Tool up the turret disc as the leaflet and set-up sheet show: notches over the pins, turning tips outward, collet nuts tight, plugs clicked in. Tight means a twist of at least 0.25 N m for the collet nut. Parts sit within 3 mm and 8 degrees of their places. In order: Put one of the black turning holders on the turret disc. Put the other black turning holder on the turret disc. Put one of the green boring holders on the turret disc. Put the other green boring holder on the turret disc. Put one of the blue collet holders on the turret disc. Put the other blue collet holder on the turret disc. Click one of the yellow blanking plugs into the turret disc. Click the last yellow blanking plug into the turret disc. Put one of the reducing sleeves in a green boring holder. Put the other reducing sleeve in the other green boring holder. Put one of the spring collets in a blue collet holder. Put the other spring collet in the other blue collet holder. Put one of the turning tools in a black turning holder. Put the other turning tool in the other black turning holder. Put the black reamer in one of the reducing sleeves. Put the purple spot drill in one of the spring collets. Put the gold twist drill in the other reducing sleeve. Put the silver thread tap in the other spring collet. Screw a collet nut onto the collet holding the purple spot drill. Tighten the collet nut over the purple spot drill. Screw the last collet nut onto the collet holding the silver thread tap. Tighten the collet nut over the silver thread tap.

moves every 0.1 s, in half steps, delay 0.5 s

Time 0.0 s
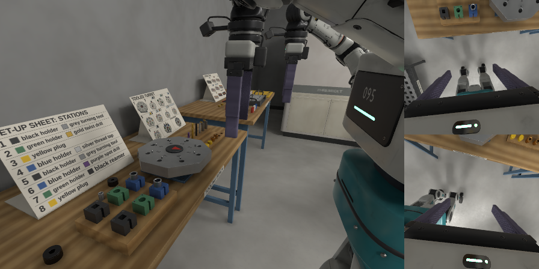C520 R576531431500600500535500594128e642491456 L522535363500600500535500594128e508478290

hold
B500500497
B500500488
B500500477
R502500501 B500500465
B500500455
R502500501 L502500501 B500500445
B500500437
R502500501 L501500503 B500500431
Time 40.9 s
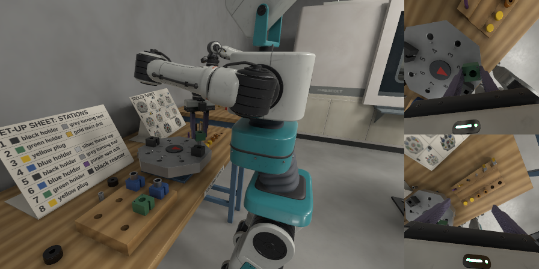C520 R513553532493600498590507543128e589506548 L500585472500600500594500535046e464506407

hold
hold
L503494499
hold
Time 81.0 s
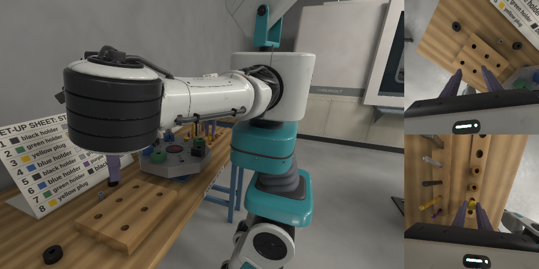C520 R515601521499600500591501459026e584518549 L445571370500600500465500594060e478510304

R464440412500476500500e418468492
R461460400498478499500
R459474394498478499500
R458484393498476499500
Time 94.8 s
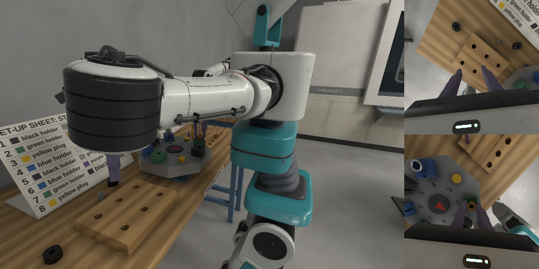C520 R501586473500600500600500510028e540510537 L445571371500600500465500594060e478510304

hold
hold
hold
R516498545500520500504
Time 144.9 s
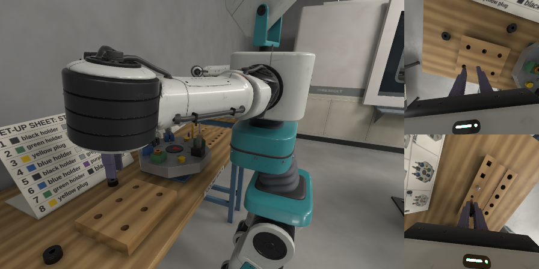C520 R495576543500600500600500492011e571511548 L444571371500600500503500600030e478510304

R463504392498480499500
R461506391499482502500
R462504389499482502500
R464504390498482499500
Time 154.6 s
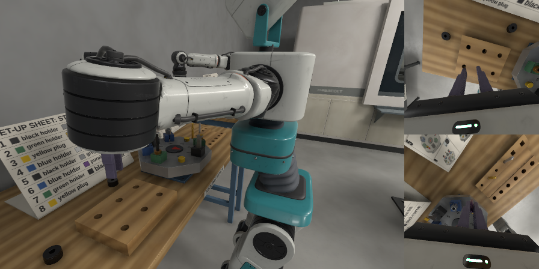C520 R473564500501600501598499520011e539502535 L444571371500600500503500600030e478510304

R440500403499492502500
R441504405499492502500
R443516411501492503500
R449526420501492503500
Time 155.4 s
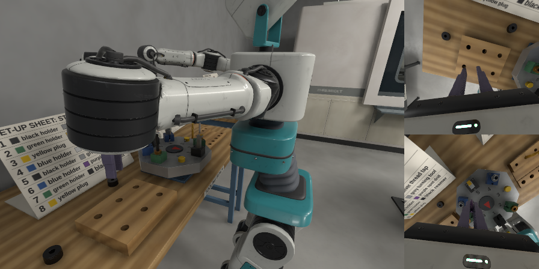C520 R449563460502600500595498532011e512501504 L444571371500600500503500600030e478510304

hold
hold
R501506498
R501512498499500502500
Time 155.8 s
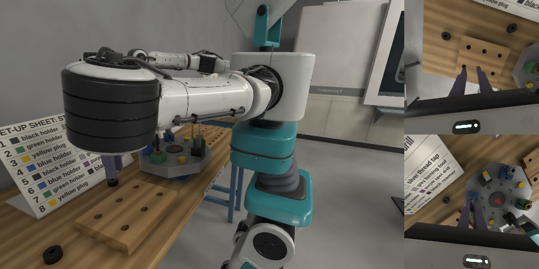C520 R444566452500600501594499535011e507504491 L444571371500600500503500600030e478510304

R501514498
R500512500
hold
hold
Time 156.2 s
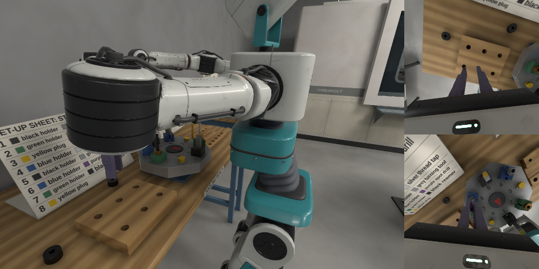C520 R444567452500600501594499534011e507504491 L444571371500600500503500600030e478510304

hold
R500518500
R500534500
R500532500
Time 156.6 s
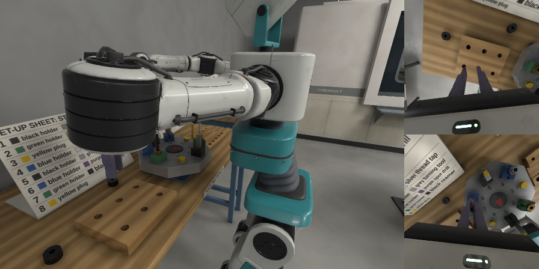C520 R444569451500600500594500534011e507505492 L444571371500600500503500600030e478510304

R500518500500500500515
R500508500500500500513
hold
hold
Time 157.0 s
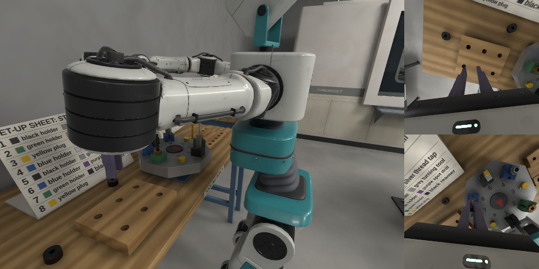C520 R444572451500600500594500535011e507506492 L444571371500600500503500600030e478510304

hold
hold
hold
hold
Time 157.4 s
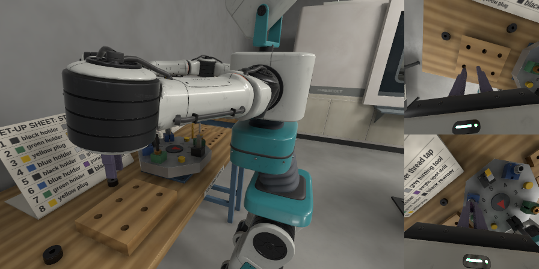C520 R444575451500600500594500535011e507508493 L444571371500600500503500600030e478510304

R500452500
R502408505500502500504
R518420531500504500500
R539462563500506500500
R550496586498508499500
R555518593499510497500
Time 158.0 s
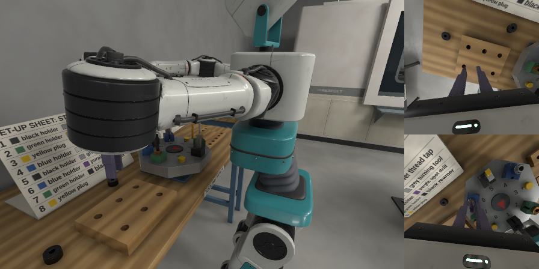C520 R444575451500600500594500535024e507507492 L444571371500600500503500600030e478510304

R557528594501508498500
R557528594501508498500e562508585
R558526596499508497500e567508578
R556526596499508497500e568510570
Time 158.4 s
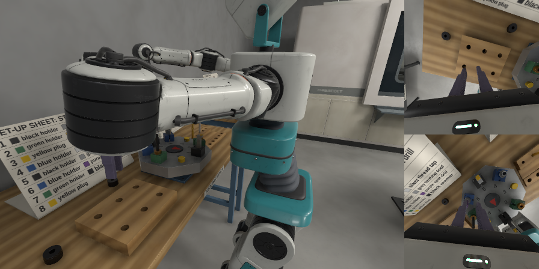C520 R448561458499600501595501532028e510501500 L444571371500600500503500600030e478510304

R556528596501510498500
R557526594501510498500
R557526594501508498500
R556526596500508500500
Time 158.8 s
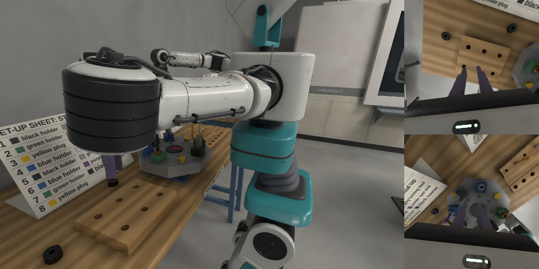C520 R460566479499600500597501526028e522503521 L444571371500600500503500600030e478510304

R556526596500508500500
R557528594501508498500
R555534590501508498500
R547534582501506498500
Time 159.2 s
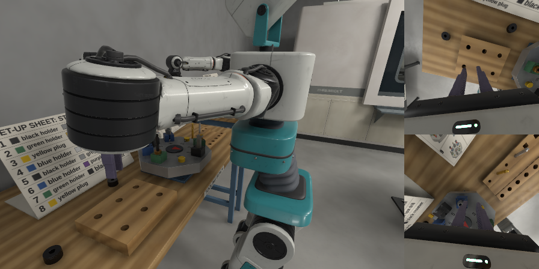C520 R472571500500600500598500519028e539506536 L444571371500600500503500600030e478510304

R530522550501504498500
hold
R500500500
hold
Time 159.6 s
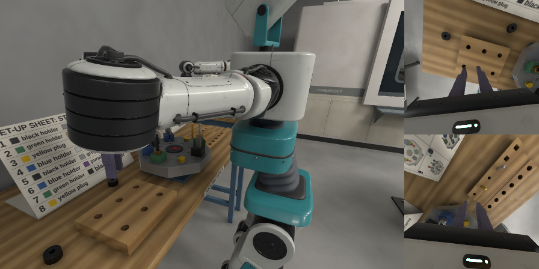C520 R486578523499600500599501512028e560511546 L444571371500600500503500600030e478510304

R500506500
R498536499
R496570498e492518498
R498584499
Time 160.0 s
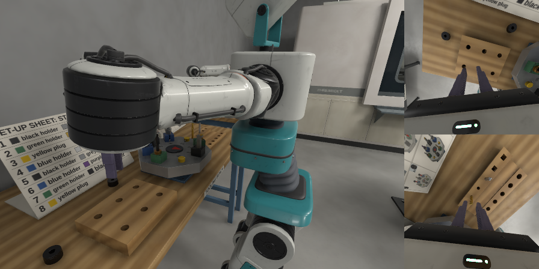C520 R491582532500600500600500510028e564512547 L444571371500600500503500600030e478510304

R500580500
R500564500
R500546500
R500524500
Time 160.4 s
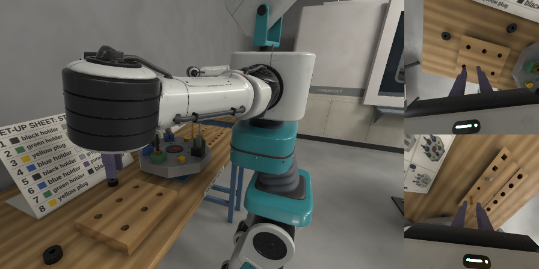C520 R491585532500600500600500510028e564513547 L444571371500600500503500600030e478510304

R500508500
hold
R500500500500500500472
hold
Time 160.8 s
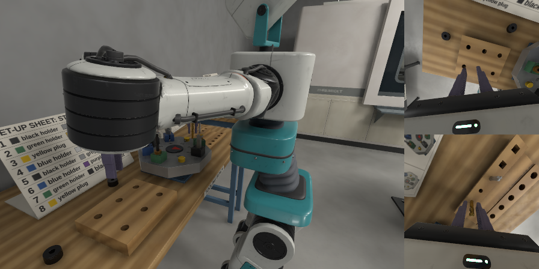C520 R491603532501600500600499510028e562520546 L444571371500600500503500600030e478510304

hold
hold
hold
hold
hold
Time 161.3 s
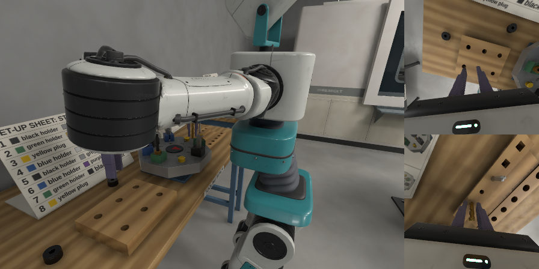C520 R491605532500600500600500510028e562520546 L444571371500600500503500600030e478510304

hold
R500452500
R500412500
R500432500
R501476498500500500500
hold
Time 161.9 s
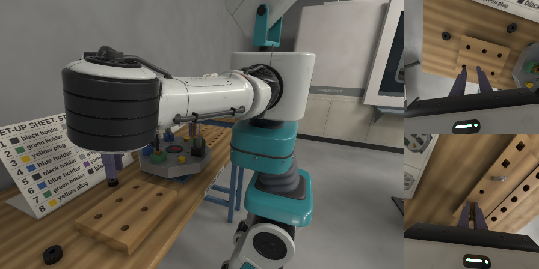C520 R491605532500600500600500510011e562520546 L444571371500600500503500600030e478510304

hold
R504458473500484500500
R509420440500466500500
R513420411500458500500e491462496
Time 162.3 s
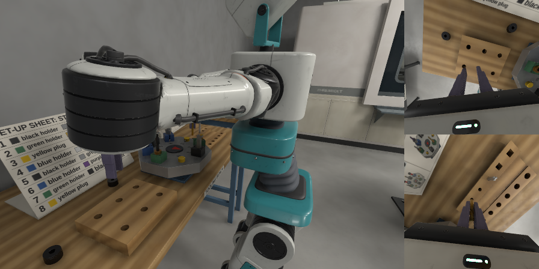C520 R491593532500600500600500510011e564516547 L444571371500600500503500600030e478510304

R518444393501458498500 Le503494499
R520462383501458498500
R520468379498456499500
R521474377498456499500
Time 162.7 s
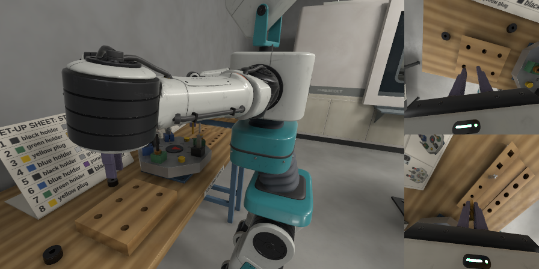C520 R491584526499600500598501522011e564513547 L444571371500600500503500600030e478510304

R518478378498458499500
R519486381498460499500
R519492390498464499500
R512496433498478499500
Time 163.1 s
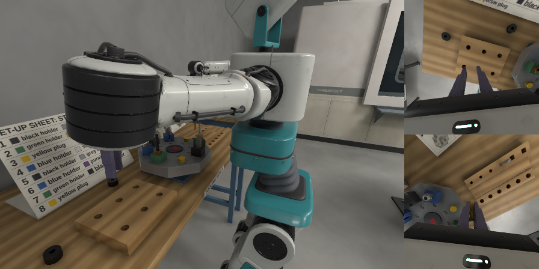C520 R495575505499600501588500548011e560508546 L444571371500600500503500600030e478509304

R502498477
hold
hold
R500512500
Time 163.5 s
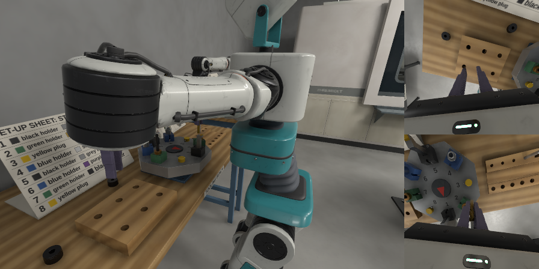C520 R501571476499600501566499575011e543504538 L444571371500600500503500600030e478509304

R500524500
R500518500
hold
hold
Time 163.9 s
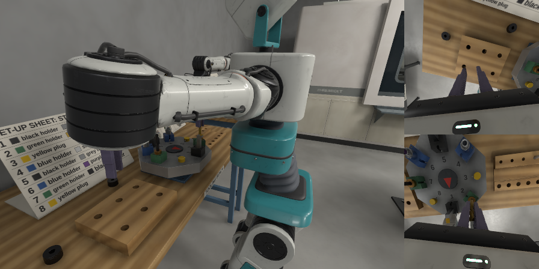C520 R501571473500600500564500577011e541504537 L444571371500600500503500600030e478509304

R500514500
R500530500
R500536500
R500532500
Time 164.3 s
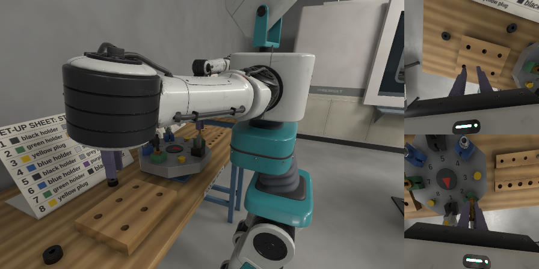C520 R501574473500600500564500577011e541506537 L444571371500600500503500600030e478509304

R500522500
R500512500500500500514
R500504500500500500513
R500502500
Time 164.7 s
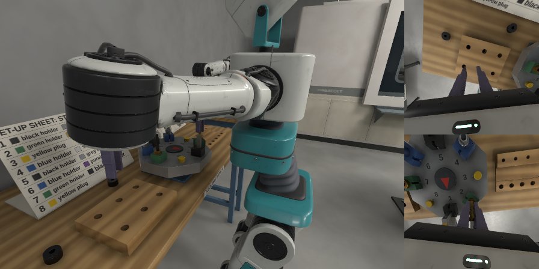C520 R501580473500600500564500577011e540509537 L444571371500600500503500600030e478509304

hold
hold
hold
hold
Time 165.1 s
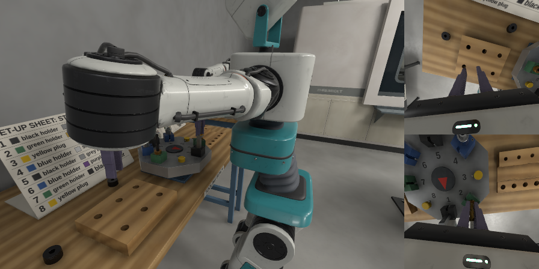C520 R501583473500600500564500577011e540510537 L444571371500600500503500600030e478509304

hold
hold
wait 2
R500450500e504466500
R499402502500502500504
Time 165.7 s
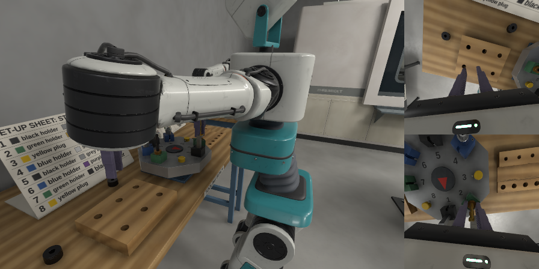C520 R501583473500600500564500577024e540511537 L444571371500600500503500600030e478509304

R500384504500508500500
R501394516499514497500
R500430551499524497500
R501476587500534500500
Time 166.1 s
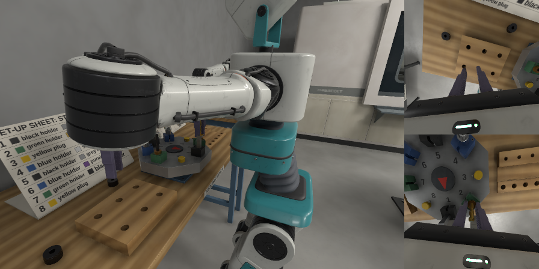C520 R501579473500600500564500577024e540508537 L444571371500600500503500600030e478509304

R503514606500538500500e574516535
R503536610501538498500e573526533
R502546607501538498500e566528525
R502548607502538501500
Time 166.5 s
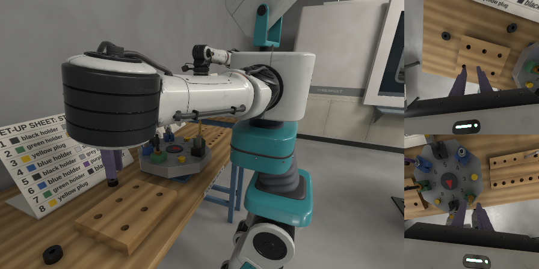C520 R501558476500600500569500572028e543499537 L444571371500600500503500600030e478509304

R502544607502538501500
R502544607502538501500
R500546606502538501500
R500546606502536501500
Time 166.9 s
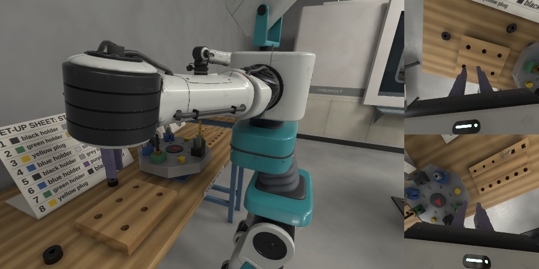C520 R501564501501600499589500546028e562504546 L444571371500600500503500600030e478509304

R502544607501536498500
R503546606503538499500
R501550600502536501500e511510501
R501552591502530501500
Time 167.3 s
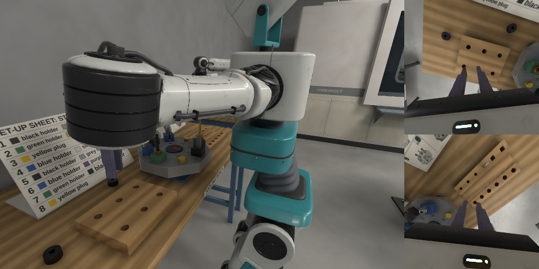C520 R501574525500600500598500519028e573510548 L444571371500600500503500600030e478509304

R500532555502518501500
R500512518
hold
hold
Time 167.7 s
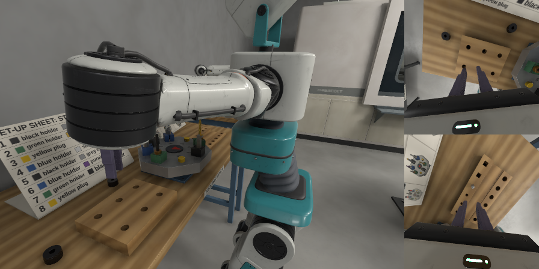C520 R501584548501600499600499491028e576513549 L444571371500600500503500600030e478509304

hold
hold
R495526497
R493554497
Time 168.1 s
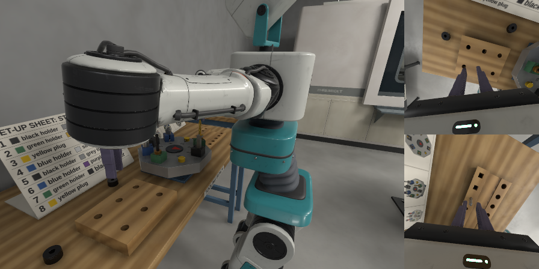C520 R502589555501600500599499483028e576514549 L444571371500600500503500600030e478509304

R496564498500498500500
R498556499
R500544500
R500534500
R500518500
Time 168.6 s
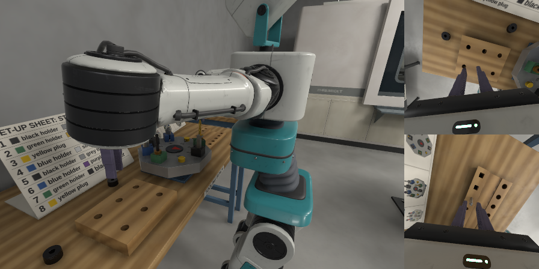C520 R501592555500600500599500483028e575516549 L444571371500600500503500600030e478509304

hold
R500500500
R501500498499500502472
hold
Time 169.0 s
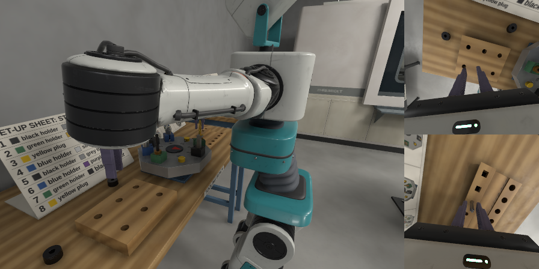C520 R501604555500600500599500484028e573519548 L444571371500600500503500600030e478509304

R500500500
hold
hold
hold
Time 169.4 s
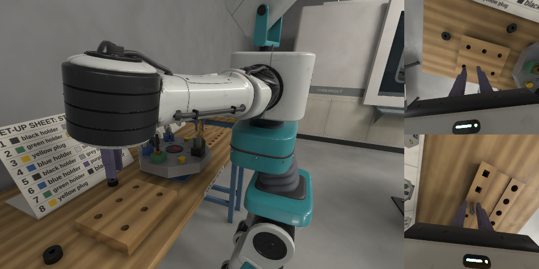C520 R501605555500600500599500484028e574520548 L444571371500600500503500600030e478509304

hold
hold
R498452499
R498414499
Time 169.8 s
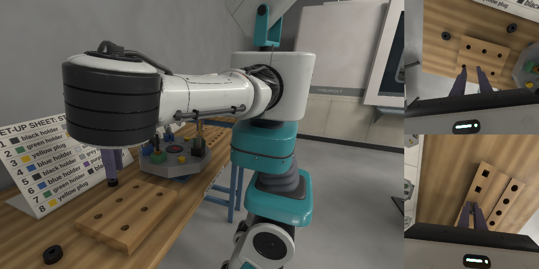C520 R501605555500600500599500484011e574520548 L444571371500600500503500600030e478509304

R498432499
R500476500
hold
hold
R478470463500488500500e480484499 Le500502500
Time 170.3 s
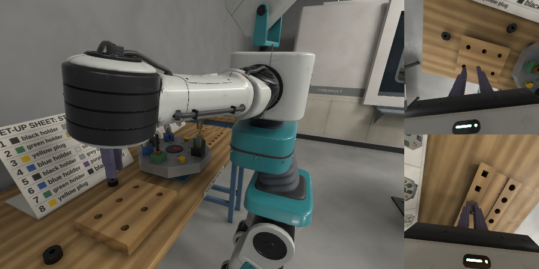C520 R501596555500600500599500484011e575517549 L444571371500600500503500600030e478509304

R454442425500476500500
R442438408503472499500
R440448403501472498500
R439452400498470499500
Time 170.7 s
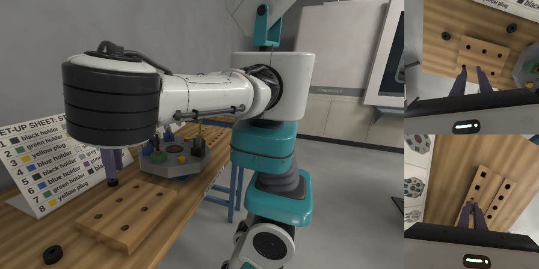C520 R501593555500600500599500484011e575516549 L444571371500600500503500600030e478509304

R438454402497470501500
R438456402499470502500e425472471
R437456399500472500500
R437456399500472500500
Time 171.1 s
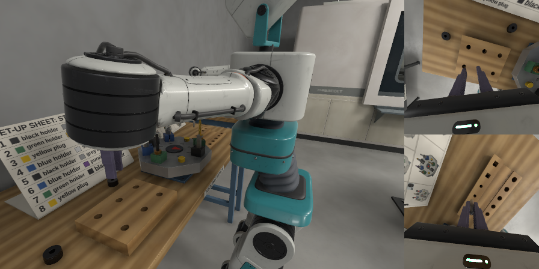C520 R489581536500600501600500503011e564512547 L444571371500600500503500600030e478509304

R437462399500470500500
R440478403499472502500
R445490412499476502500
R466498446499486502500
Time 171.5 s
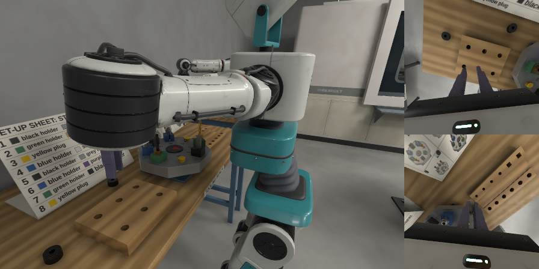C520 R478573517500600500597500523011e551508543 L444571371500600500503500600030e478509304

hold
hold
R501500503
hold
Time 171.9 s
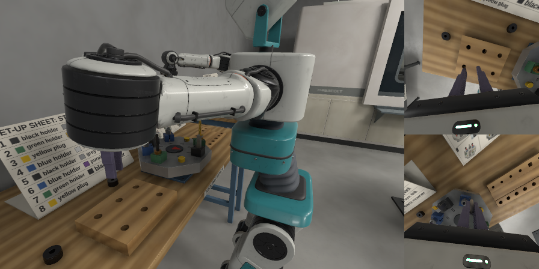C520 R463566493500600500589500545011e529504528 L444571371500600500503500600030e478509304

R500506500501500498500
R499514502
R499518502
R500516500498500499500
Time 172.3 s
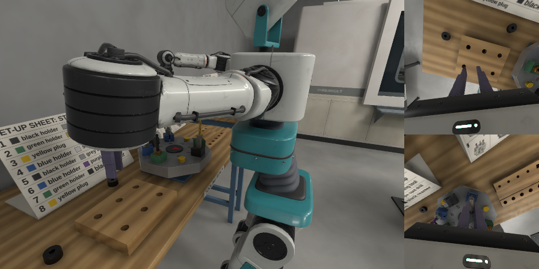C520 R462566491499600500588501547011e528504527 L444571371500600500503500600030e478509304

hold
R500502500
hold
hold
